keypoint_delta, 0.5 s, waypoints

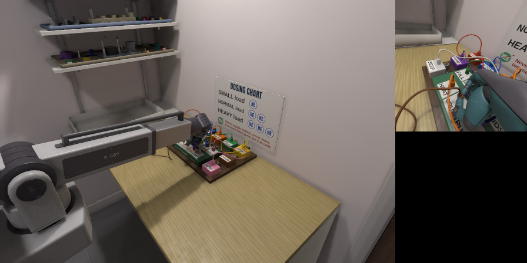R -68 629 983, -45 89 3, 23 9 97, 0, tips 19 36 105, 19 58 103, 7 32 70, -8 29 63, -17 31 56. Base. Camera 693, -1 49 87, 100 3 0

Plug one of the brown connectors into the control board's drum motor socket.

R504505500499499499499499499t504532470i508472471m500500499r500500499l501500501 B500500500
